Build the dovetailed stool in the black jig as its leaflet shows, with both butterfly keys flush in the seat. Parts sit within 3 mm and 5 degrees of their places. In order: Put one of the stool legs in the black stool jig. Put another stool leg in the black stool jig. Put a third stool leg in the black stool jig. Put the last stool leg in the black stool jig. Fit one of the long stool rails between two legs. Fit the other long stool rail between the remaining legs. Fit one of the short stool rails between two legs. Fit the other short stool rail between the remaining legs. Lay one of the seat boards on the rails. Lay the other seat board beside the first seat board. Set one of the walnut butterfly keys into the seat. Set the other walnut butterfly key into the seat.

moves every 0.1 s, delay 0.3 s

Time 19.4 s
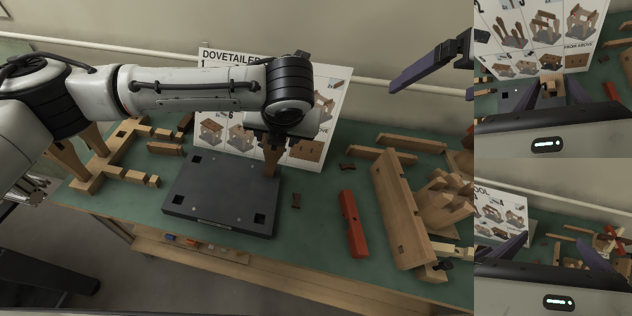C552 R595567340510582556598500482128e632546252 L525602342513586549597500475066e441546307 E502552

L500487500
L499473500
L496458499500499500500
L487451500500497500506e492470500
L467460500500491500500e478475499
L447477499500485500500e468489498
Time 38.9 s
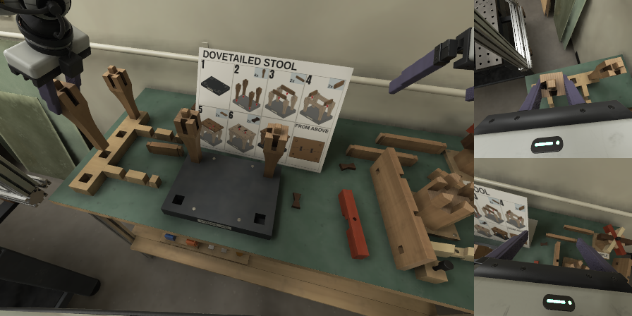C553 R595567340510582556598500482128e632546251 L401583357454587519537499593048e389514284 E502552

L540499487499530499500e491499489
L539498487499530500500e492497489
L540498486499530500500e493499491
L540498486500530499500e493501491
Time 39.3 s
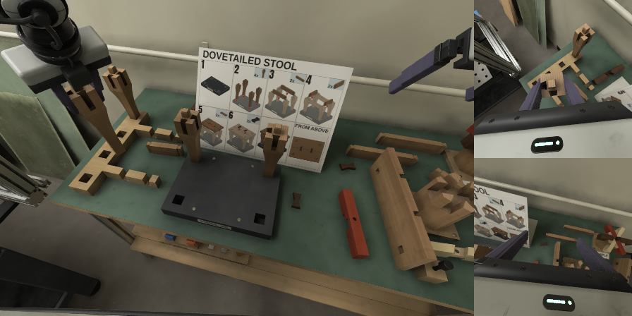C553 R595567340510582556598500482128e632546251 L419580350466586537573499568048e384512279 E502552

L540499486500531499500
L540498485500531500500
L541498484499530500500
L541498484499530500500
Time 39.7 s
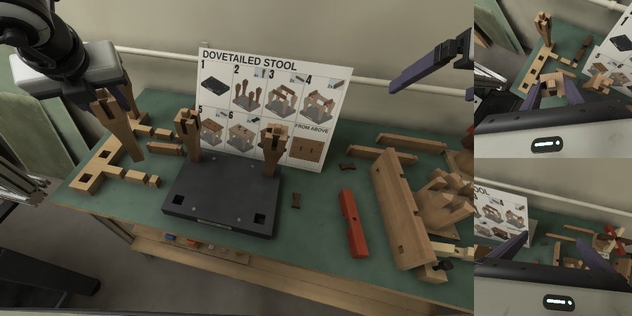C553 R595567340510582556598500482128e632546251 L436580344485586549596500529048e381512275 E502552

L540498484500530500500e498500498
L540498483500530499500
L540498482500530499500
L539498482500530500500
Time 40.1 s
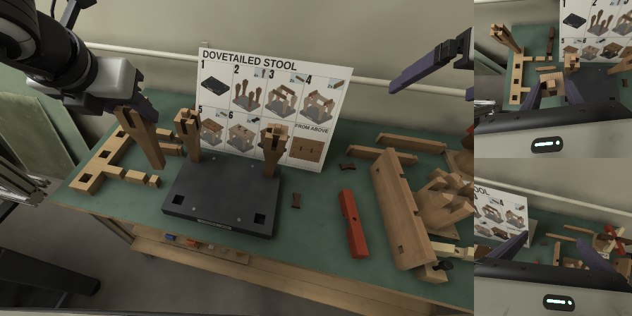C553 R595567340510582556598500482128e632546251 L453579337508587549599501483048e380513273 E502552

L539498482500530500500
L540498481499531500500e509498511
L539498481500531500500e511498513
L539497481500530499500e513500515
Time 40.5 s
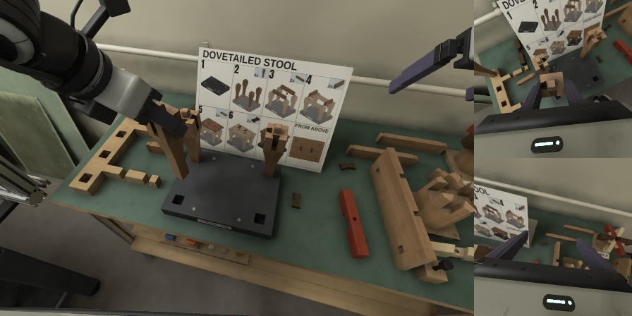C552 R595567340510582556598500482128e632546252 L468578330527586543584501446048e380514275 E502552

L538498480500530499500
L537498480500530500500
L537498480500530500500
L537498479500531500500
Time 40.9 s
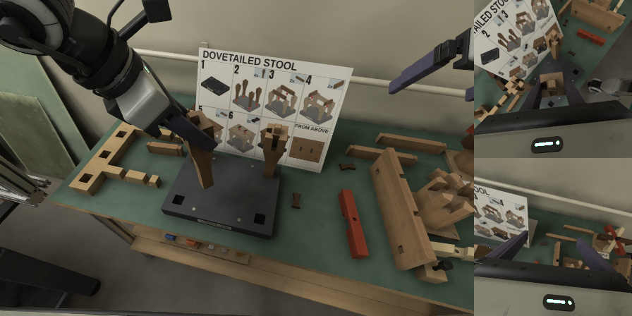C552 R595567340510582556598500482128e632546252 L488577320544587523547500412048e386513281 E502552

L540500478500530499500
L541504478500528499500
L536514481501521500500e534507521
L527522486501513500500e526508515
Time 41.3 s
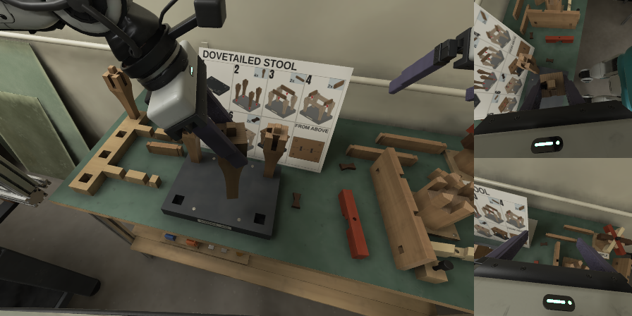C552 R595567340510582556598500482128e632546252 L502577312549587504508500400048e396515290 E502552

L514522492500506499500e515510509
L504517497
L500509500
hold
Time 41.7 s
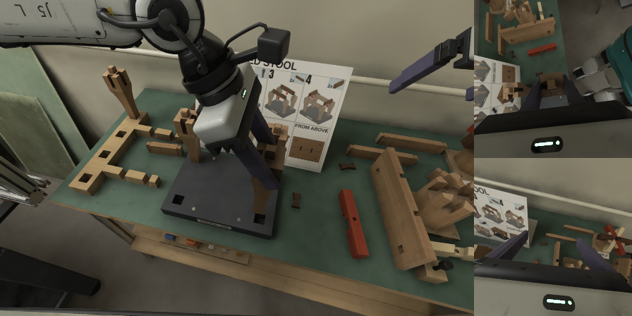C552 R595567340510582556598500482128e631546252 L518584303548587487475500403048e410519300 E502552

hold
hold
hold
hold
hold
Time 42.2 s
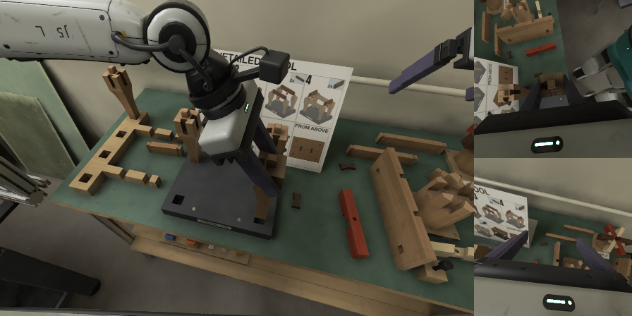C553 R595567340510582556598500482128e632546252 L518587303549586487474500403048e411521301 E502552

L500501500
L500503500
L500505500
L500505500
L500505500
L500505500
L500505499
